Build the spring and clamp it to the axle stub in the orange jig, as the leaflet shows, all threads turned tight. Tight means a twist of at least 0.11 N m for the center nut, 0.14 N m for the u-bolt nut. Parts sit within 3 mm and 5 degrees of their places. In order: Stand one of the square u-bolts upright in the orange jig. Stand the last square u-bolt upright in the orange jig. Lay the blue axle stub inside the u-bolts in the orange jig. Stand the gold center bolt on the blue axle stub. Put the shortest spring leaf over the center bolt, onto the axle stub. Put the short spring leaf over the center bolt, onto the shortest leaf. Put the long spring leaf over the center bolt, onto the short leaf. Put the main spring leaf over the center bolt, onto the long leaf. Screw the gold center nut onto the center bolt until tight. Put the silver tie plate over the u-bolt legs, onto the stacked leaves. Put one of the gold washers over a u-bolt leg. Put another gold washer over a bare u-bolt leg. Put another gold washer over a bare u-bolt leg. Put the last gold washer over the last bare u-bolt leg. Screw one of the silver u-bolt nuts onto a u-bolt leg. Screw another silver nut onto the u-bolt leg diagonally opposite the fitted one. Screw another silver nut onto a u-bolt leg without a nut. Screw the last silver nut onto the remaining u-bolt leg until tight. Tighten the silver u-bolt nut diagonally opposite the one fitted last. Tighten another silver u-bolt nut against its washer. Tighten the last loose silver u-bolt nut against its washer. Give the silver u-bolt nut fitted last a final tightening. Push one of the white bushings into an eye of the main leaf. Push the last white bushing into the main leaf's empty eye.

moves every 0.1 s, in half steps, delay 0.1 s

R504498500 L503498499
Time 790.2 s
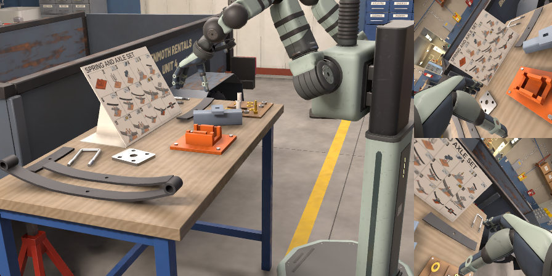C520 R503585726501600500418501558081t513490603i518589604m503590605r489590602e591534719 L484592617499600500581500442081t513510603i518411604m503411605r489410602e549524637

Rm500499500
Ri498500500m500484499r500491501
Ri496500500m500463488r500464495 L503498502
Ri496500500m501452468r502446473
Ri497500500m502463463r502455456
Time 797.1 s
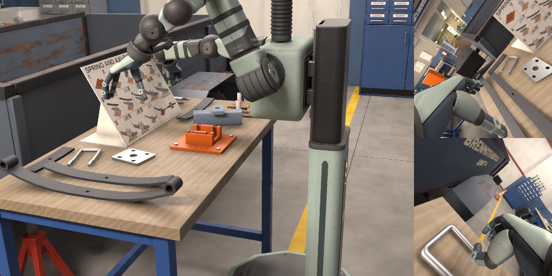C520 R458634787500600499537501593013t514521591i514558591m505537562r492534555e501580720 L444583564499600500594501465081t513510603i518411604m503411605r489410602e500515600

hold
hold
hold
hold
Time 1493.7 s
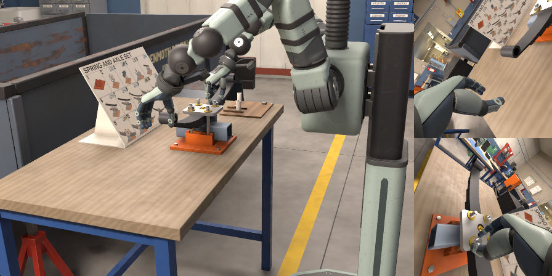C520 R502612647498600499413498451010t512523605i513554605m506538553r491536547e569545709 L465598546499600500582501442040t537478603i517425605m506425607r489426602e539513545

R500498500499392502500t500496500i500505500m500499503r500499504
R502500497502392501500i500503500m500500505r500500505
R504502498500390500500m500500505r500499505
R503502499500390500500t501500500m500500505r500499504
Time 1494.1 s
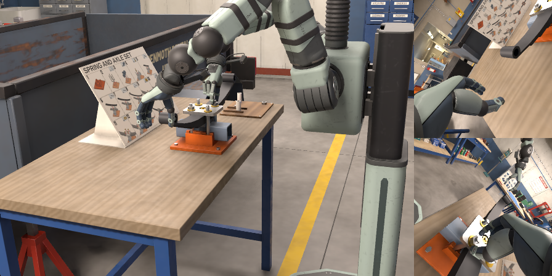C520 R501612647500600497474497404016t512519605i513559605m506537556r491535550e564548708 L465598546499600500582501442040t537478603i517425605m506425607r489426602e539513545

R502504501500392500500m500500502r500499503
R503504499500396500500m500500502r500500502
R503502499500426500500
R504500500500464500500m500499502r500500501
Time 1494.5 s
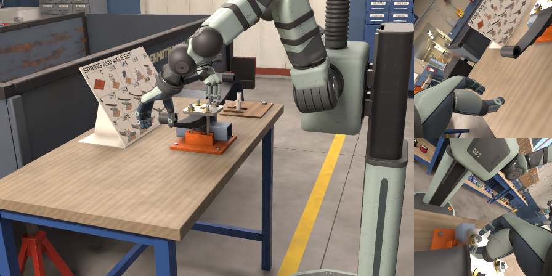C520 R501613647503600497550496413016t513519605i513559605m506537560r491534554e550542688 L464598546499600500582501442040t537478603i517425605m506425607r489426602e539513545

R506500502500488500500
R505500503500496500500
hold
hold
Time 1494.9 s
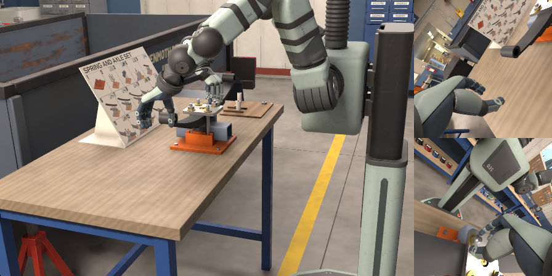C520 R501613647503600497564496423016t513519605i513559605m506536562r491534555e547541682 L465598546499600500582501442040t537478603i517425605m506425607r489426602e539513545

hold
hold
hold
hold
R503498502
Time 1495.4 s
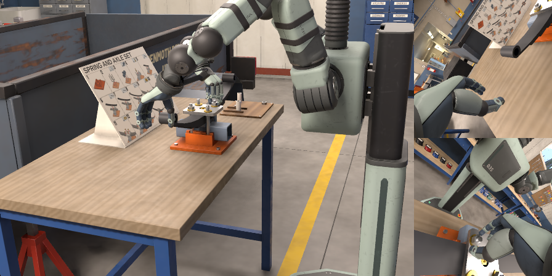C520 R501613647503600497564496423016t513519605i513559605m506536562r491534555e547541682 L465598546499600500582501442040t537478603i517425605m506425607r489426602e539513545

R502498504
hold
hold
hold
R504500500499492502500t500503500i500497500
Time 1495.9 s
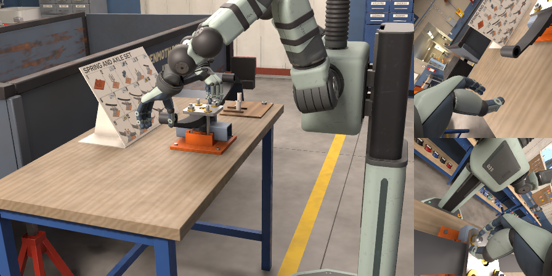C520 R501613647503600497564496423016t513519605i513559605m506536562r491534555e547541682 L465598546499600500582501442040t537478603i517425605m506425607r489426602e539513545

R504500500499486502500t500505500i500495500
R503500499500488500500t500505500i500495500
Rt500505500i500495500
R503500502500500500500t500504500i500495500
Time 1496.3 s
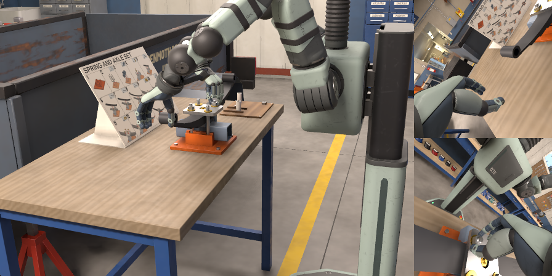C520 R502614647503600497569496427010t513523605i513555605m506536562r491534555e546540680 L465598546499600500582501442040t537478603i517425605m506425607r489426602e539513545

R503500502500504500500t499500500
R503498502500510500500t500506498i501493498r500500499
R502500501500522500500t501513496i502487495m500500498r500500497
R502500501500556500500t502519493i503482492m500500497
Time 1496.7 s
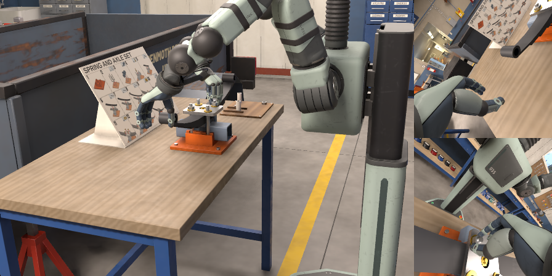C520 R502614647503600497567496426008t512524605i513553606m506536562r491534555e547540681 L465598546499600500582501442040t537478603i517425605m506425607r489426602e539513545

R504500500497590501500e547540611
R506500502497606501500t502519494m500500497r500500498
R503498502500608500500t503519494i503483494m500500497r500500498
R503498499500608500500t504518494r500500498
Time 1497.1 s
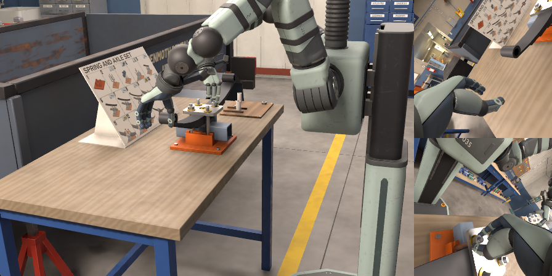C520 R502614647501600496517496401006t511526604i513552605m506537559r491534552e556547701 L464598546499600500582501442040t537478603i517425605m506425607r489426602e539513545

R502498497500608500500
R502498497500608500500m500500497r500500498
R503498499500608500500e522490507
R503498499500606500500
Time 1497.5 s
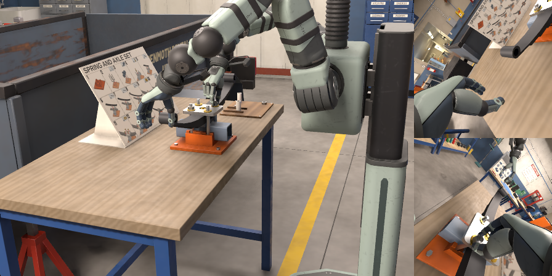C520 R502614647499600498442497419005t512527604i513552605m506537556r491534550e568550711 L465598546499600500582501442040t537478603i517425605m506425607r489426602e539513545

R500498500500600500500m500501498r500501498
R500498500499566502500
hold
R502498501
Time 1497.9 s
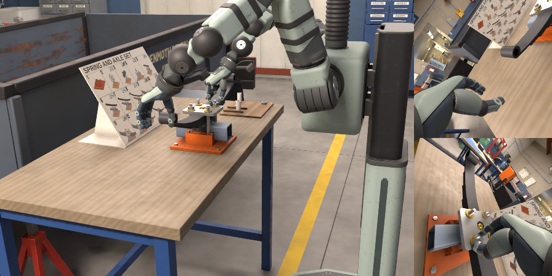C520 R502614647497600499404497472006t512527604i513552605m506537553r491535548e567543706 L464598546499600500582501442040t537478603i517425605m506425607r489426602e539513545

R502498501500500500500r500501499
hold
hold
Rt502514496i502485495
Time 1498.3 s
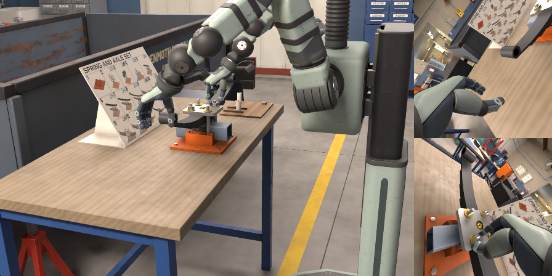C520 R502614647497600499403496474006t513526604i513552605m506538553r491536547e566542705 L464598546499600500582501442040t537478603i517425605m506425607r489426602e539513545

R503496499500498500500t501505499i501494499
R503494499500494500500t500499500i500501500
R502492501500484500500
R502490501500448500500
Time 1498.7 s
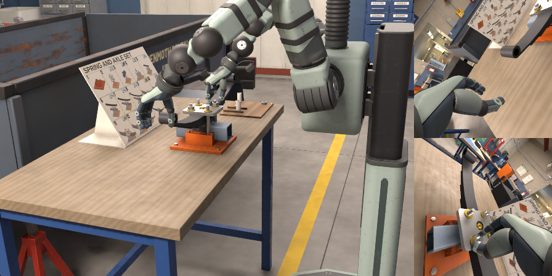C520 R502613647497600499404497473007t513526605i513553606m506538553r491536547e566542706 L465598546499600500582501442040t537478603i517425605m506425607r489426602e539513545

R503492502500414500500t500500499i500501500
R503496502500396500500t500498500i500502500e502542527
R502498501499390502500t500494500i500506500m500500502r500499502
R500500500499390502500t500495500i500506499m500500505r500498505
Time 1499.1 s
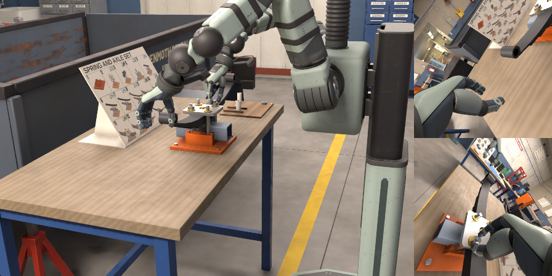C520 R502612647498600498432497427009t513524604i513555606m506538553r491536547e569549711 L465598546499600500582501442040t537478603i517425605m506425607r489426602e539513545

R501500498500392500500i500503499r500498507
R504500498500392500500t500499500m499500505
R503500499499390502500i500499500m499499504r500500504
R503502499499390502500m500499504
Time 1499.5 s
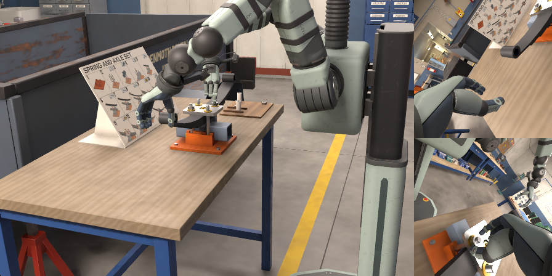C520 R502612647501600496504496400016t513520604i513560605m506537558r492534553e559547703 L465598546499600500582501442040t537478603i517425605m506425607r489426602e539513545

R503504499502398501500m500500502
R504502500502432501500m500500502r500500501
R504500500500466500500
hold
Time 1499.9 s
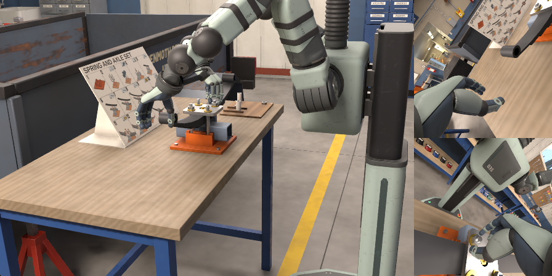C520 R501613647503600497564496423016t512520604i513559605m505537561r491534555e547540681 L464598546499600500582501442040t537478603i517425605m506425607r489426602e539513545

R504500505500498500500
R503500502
hold
hold
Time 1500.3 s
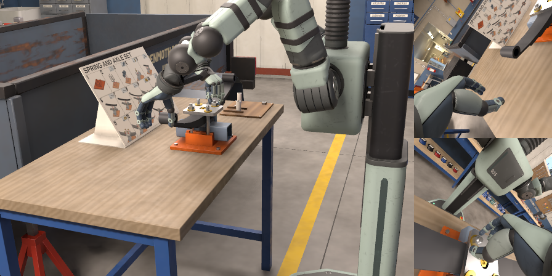C520 R502613647503600497570496429016t512520604i513559605m505536562r491534555e546540679 L465598546499600500582501442040t537478603i517425605m506425607r489426602e539513545

hold
R503500499500494500500t500501500
R501502498500488500500t500504500i500496500
R501500498500490500500
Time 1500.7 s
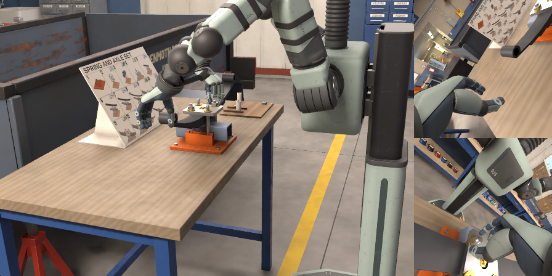C520 R502613647503600497570496429016t512520604i513559605m505536562r491534555e546540679 L465598546499600500582501442040t537478603i517425605m506425607r489426602e539513545

Rt500504500
R503498502500502500500t500504500i500496500
R503500502500504500500i500496500
R503500502500510500500t500499500
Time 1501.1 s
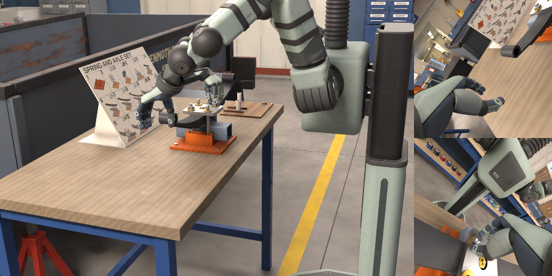C520 R501613647504600497574495433010t513524604i513556605m505536562r491534555e545540677 L464598546499600500582501442040t537478603i517425605m506425607r489426602e539513545

R502500501500522500500t500499500i500499500
R504500500500558500500t501507498i501494498m500500499r500500499
R504502500500592500500t502515496i502488496m500500497r500500497e546540617
R505500503500608500500t502519494i503483494
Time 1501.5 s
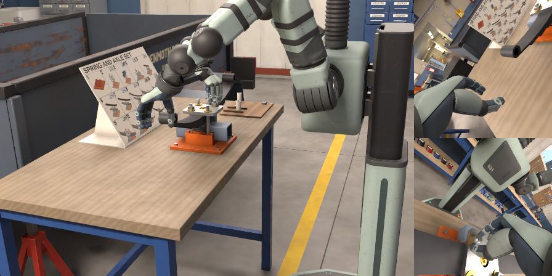C520 R501614646503600497558496419009t512523604i513553605m505536562r491534555e548542685 L464598546499600501582501442040t537478603i517425605m506425607r489426602e539513545

R505498503500612500500m500500497
R504498500500612500500m500500497r500500498
R504498498500612500500t505516495r500500498
R504500498500612500500m500500497r500500498
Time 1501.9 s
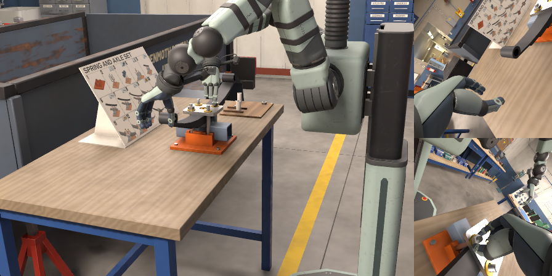C520 R502614647500600497481497402006t510526604i514552605m505537559r492534552e562551708 L465598546499600500582501442040t537478603i517425605m506425607r489426602e539513545

R504500498500612500500r500500498
R504500498500610500500e500474486
R504500498500604500500m500500498r500501498
R502498497501568503500
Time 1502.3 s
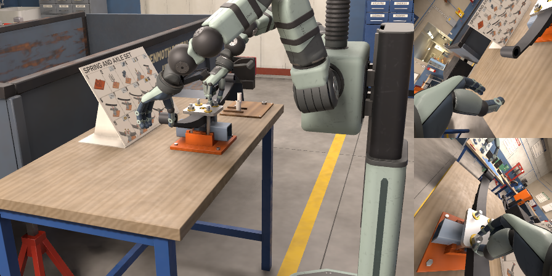C520 R502614647498600498416497447006t511526604i514552605m505537556r492534550e568549711 L465598546499600500582501442040t537478603i517425605m506425607r489426602e539513545

Rt505517494m500500498r500501498
hold
R503500499
Rt505514495i501487495m500501499r500501499
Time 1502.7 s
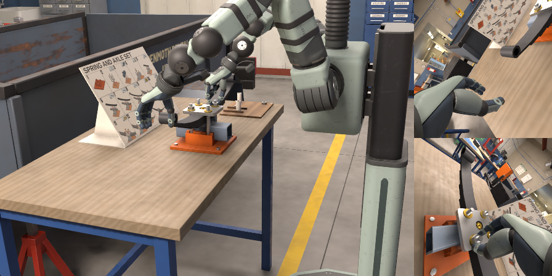C520 R501614647496600499403496474006t511526604i514552605m505537554r491535548e566544706 L465598546499600500582501442040t537478603i517425605m506425607r489426602e539513545

Rt501505499i500495499r500501500
R503498499501498498500t499500500i501500500m500500501r500500501
R503496499501494498500t499499500i500501500m500499501r500499501
R503494499500486500500
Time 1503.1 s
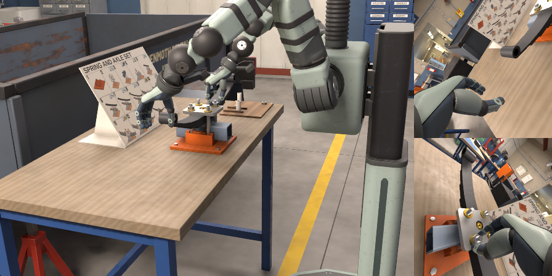C520 R501613647497600499404497473008t512525604i514553605m505537553r491536548e566544706 L465598546499600500582501442040t537478603i517425605m506425607r489426602e539513545

R503492499500454500500t500499500i500501500
R502492501500416500500t500498500i500502500
R501494503498396499500t500496500i500504500e506542528
R501496503499392502500i500503500
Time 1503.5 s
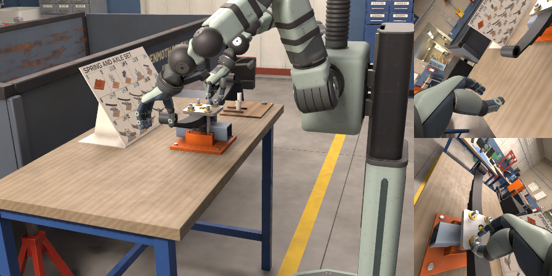C520 R502612647498600499418498443010t511524604i514555605m505536554r491535548e569548711 L465598546499600500582501442040t537478603i517425605m506425607r489426602e539513545

R502498501499392502500t501497500m500500503r500499503
R501498498500390500500i499501500m500500505r500499505
R502500497500390500500i499501500m500500505
R504502498499392502500t501500500m500500505r500500504
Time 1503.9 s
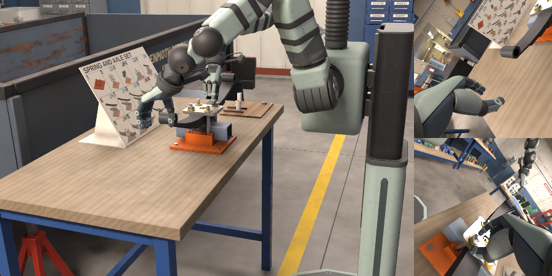C520 R501612647500600497483497402015t512520604i514558605m505536556r492534551e562550707 L465598546499600500582501442040t537478603i517425605m506425607r489426602e539513545

R503504499500392500500i499501500m500500504r500500503
R503504499500396500500
R503502499500426500500
R504500500500464500500
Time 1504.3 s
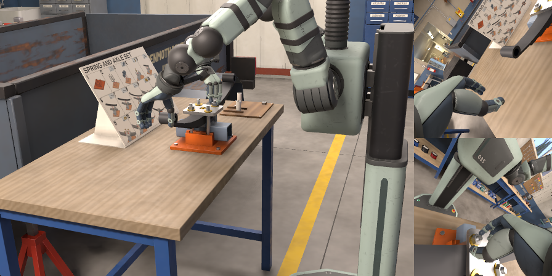C520 R501613647503600497550496413015t512520604i513559605m505536561r492534555e548542685 L465598546499600500582501442040t537478603i517425605m506425607r489426602e539513545

R505500503500486500500
hold
hold
hold
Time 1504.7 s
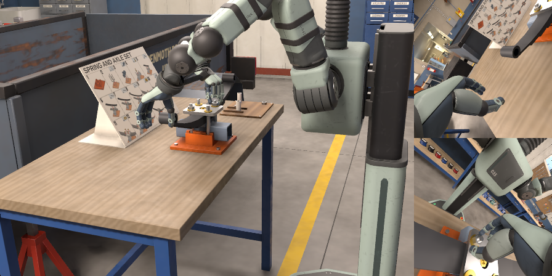C520 R502613647504600497571495429015t512520604i513559605m505536562r492534555e546541679 L465598546499600500582501442040t537478603i517425605m506425607r489426602e539513545

hold
hold
R504500500499474502500t500501500i500499500
R503500499499450502500t500504500i500495500
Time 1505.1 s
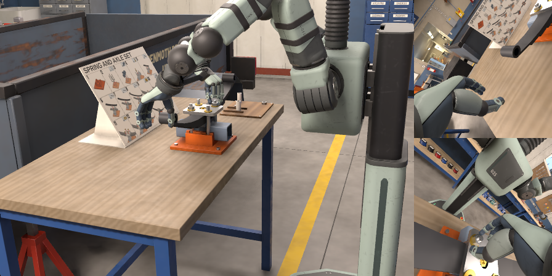C520 R501613647504600497570495429015t512520604i513559605m505536562r492534555e546541679 L464598546499600500582501442040t537478603i517425605m506425607r489426602e539513545

R501498498500462500500t500505500
Ri500495500
Rt500504500i500495500
R504500505500504500500t500503500i500494500
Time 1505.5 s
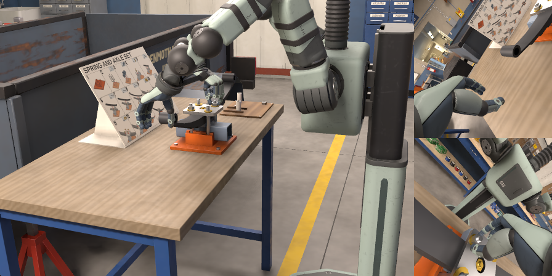C520 R501613646504600498585495448009t512524604i513555606m505536562r492534555e543539670 L464598546499600501582501442040t537478603i517425605m506425607r489426602e539513545

R503500502502510501500t500501500i500500499
R503500499500522500500t501506498i501493497
R503500499500550500500t502513496i502486495m500500498r500500498
R503500502499578502500t502518494i503482494m500500497e536510599
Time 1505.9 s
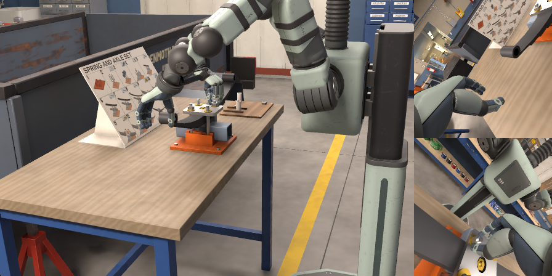C520 R501614647504600498582496443008t512524605i513554606m505536562r492534555e544540673 L465598546499600500582501442040t537478603i517425605m506425607r489426602e539513545

R505500503499590502500r500500497
R505500503497594501500t503517494m500500497
R503500502498594499500m500500497r500500498
R503500499500594500500r500500498
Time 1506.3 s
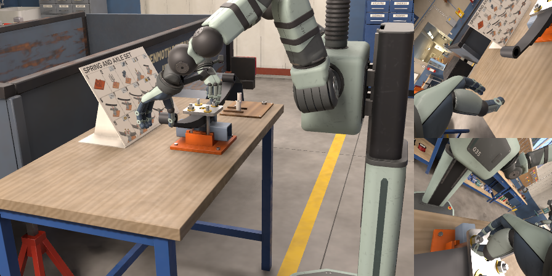C520 R502614647501600496532496405006t511526604i513552605m505536559r492534552e554542694 L465598546499600500582501442040t537478603i517425605m506425607r489426602e539513545

R503500499500594500500
R504498500500588500500m500500497r500500498
R503498499500556500500
Rt505517494r500501498
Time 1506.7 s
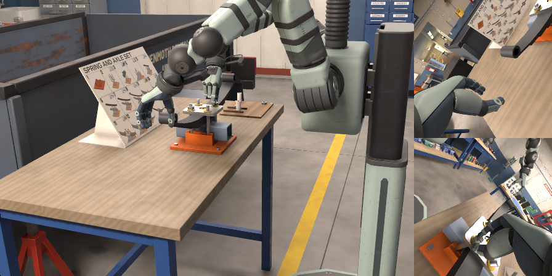C520 R502614647499600497473497404006t511526604i513552605m506536557r492534551e566546708 L465598546499600500582501442040t537478603i517425605m506425607r489426602e539513545

Rm500501498r500501498
R502500501500500500500
Rt503513496i502487495
Rt500504499i500495499m500499501
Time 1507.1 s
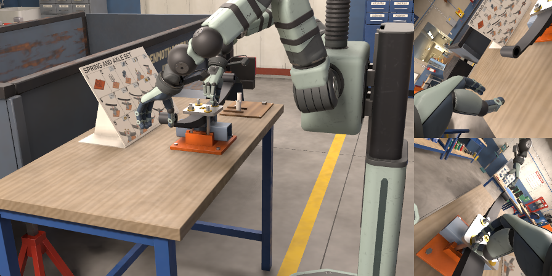C520 R502614647499600497458497409006t512526604i513552605m506537554r492535548e567546708 L464598546499600500582501442040t537478603i517425605m506425607r489426602e539513545

Rt499500500i500501500m500499501r500500501
Rt499499500
Rt500499500
Rt500499500i500500499
Rt500497500i500502500
Rt500495500i500506500m500500502r500499502
Rt501495500i500506500r500499504
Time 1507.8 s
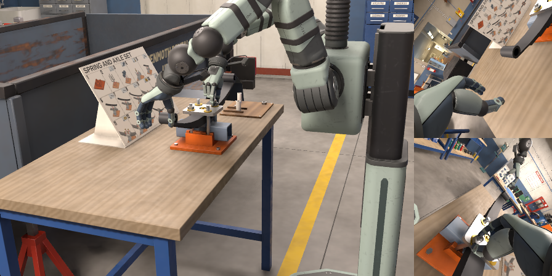C520 R502614647499600497458497409009t511524604i513555605m506537554r491535549e567546708 L465598546499600500582501442040t537478603i517425605m506425607r489426602e539513545

Ri500503500m500500505r500499505
R503496499m500500505r500500504
R508482498m500500505r500500503
R515468495m500500504
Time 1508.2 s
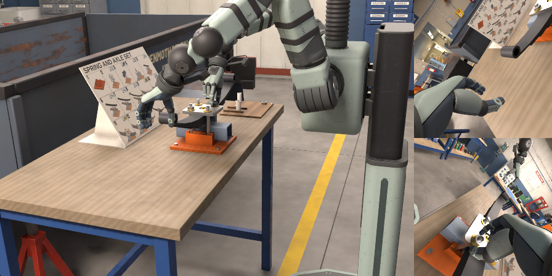C520 R502614647499600497458497409016t512519604i513560605m506536558r492534553e567546708 L465598546499600500582501442040t537478603i517425605m506425607r489426602e539513545

R527470491m500500502e519496507
R538482489
R541494495
R543502507
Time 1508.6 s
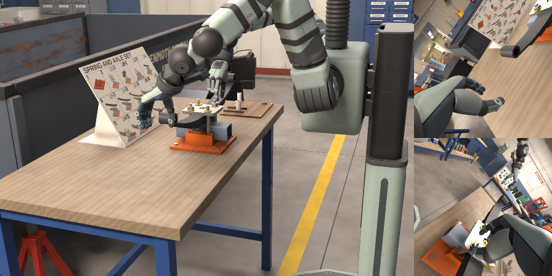C520 R507608646499600497458497409016t512519604i513560605m506536562r492534555e571544710 L465598546499600500582501442040t537478603i517425605m506425607r489426602e539513545

R551512535
R561518563500498500500
R564522589
R564526603500496500500
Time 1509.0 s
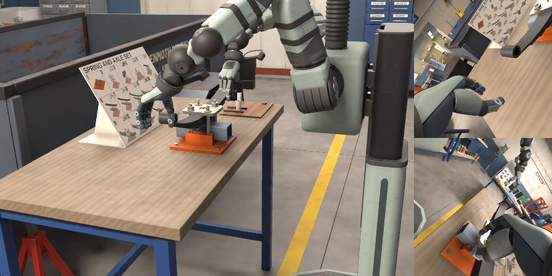C520 R515610650499600497458497409016t512519604i513560605m506536562r492534555e582547716 L464598546499600500582501442040t537478603i517425605m506425607r489426602e539513545

R561528608
R558528609e580558528
R557528611501498498500
R556528612501496498500
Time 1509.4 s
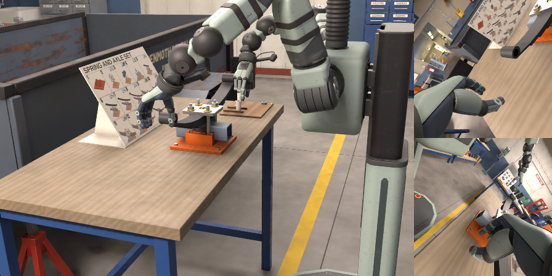C520 R530616675498600497460496409016t512519604i513560605m506536562r492534555e601558724 L465598546499600500582501442040t537478603i517425605m506425607r489426602e539513545

R557528611
R557528611503498499500
R556528609503496499500
R556526609
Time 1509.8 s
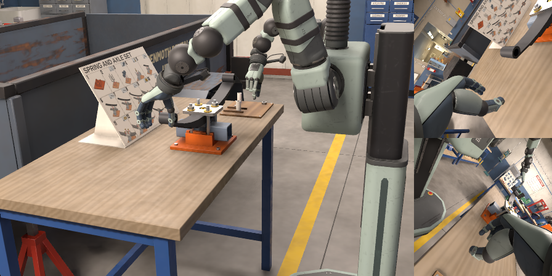C520 R540622695498600496461496408016t512519604i513560605m506536562r492534555e614569726 L465598546499600500582501442040t537478603i517425605m506425607r489426602e539513545

R557526611501498498500
R555526607501498498500
R541518581
R524510551503498499500e483452494
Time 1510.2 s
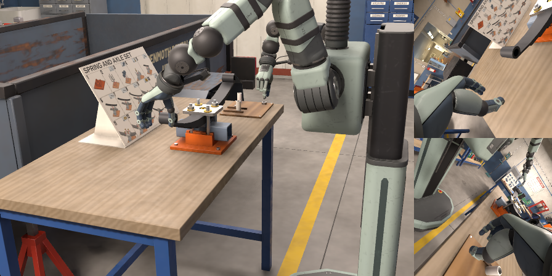C520 R552628718498600495463495407016t512519604i513560605m506536562r492534555e615571726 L465598546499600500582501442040t537478603i517425605m506425607r489426602e539513545

R518506538e486436489
R521504537e487440487
R522506536e481454488
R521508535e478464490
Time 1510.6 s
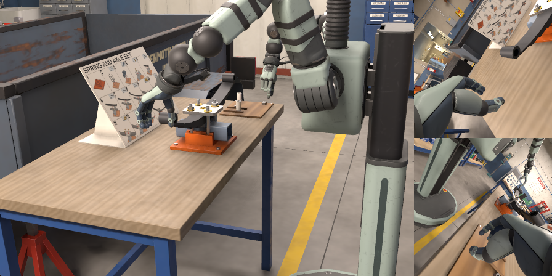C520 R557631729498600495465495407016t512519604i513560605m506536562r492534555e612561724 L465598547499600500582501442040t537478603i517425605m506425607r489426602e539513545

R521510549e464470493
R521514568503498499500e447480497
R508514562e445494500
R487510542e453508503
